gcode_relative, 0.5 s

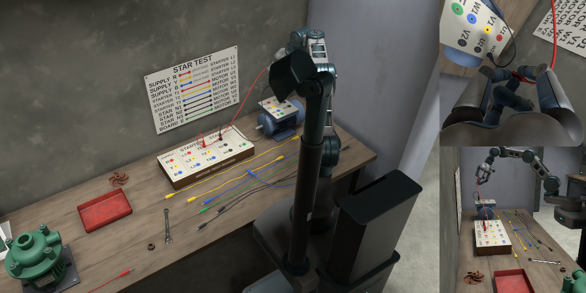R 712 -312 1060, 49 8 -87, 87 -16 47, 0, tips 0 -16 157, 26 0 161, 0 -23 98, 5 0 142. Base. Camera -532 624 2006, 67 -32 -67, -49 -87 -7

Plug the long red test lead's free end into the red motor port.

G91 G1 X-33.8 Y16.7 Z-67.6 A11.9 B-1.2 C-16.2 S0.0
